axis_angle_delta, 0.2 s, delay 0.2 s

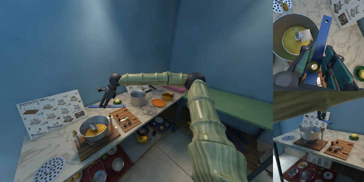R 754 -127 276, 31 41 -86, 88 -46 9, 25. Camera 129 -48 675, 77 -46 -45, -51 -86 0

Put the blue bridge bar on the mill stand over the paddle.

position: -3.1 7.4 -1.6; rotation: 0.03 0.12 0.99 30.5; gripper: 0.0
